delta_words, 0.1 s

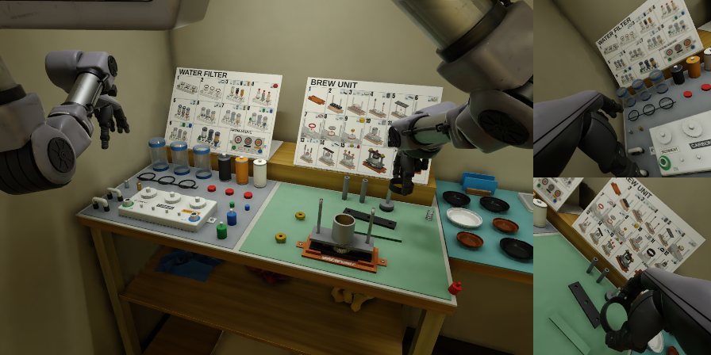R 348 414 758, 1 100 0, 15 0 99, 52, tips 15 12 125, 23 79 125, 5 79 125, -12 43 56, -28 40 51. L -408 333 863, 0 100 0, -3 0 -100, 96, tips 15 12 123, 26 -105 124, 5 -106 125, -16 -106 122, -40 -102 103. Base. Camera 569, 0 47 88, 100 -1 0

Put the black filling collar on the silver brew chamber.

R left 44 up 18 near 19 tipaway 0 close 14t501518498i499491499m500491498r500500500l500500501 L right 0 tipaway 0 B500500500
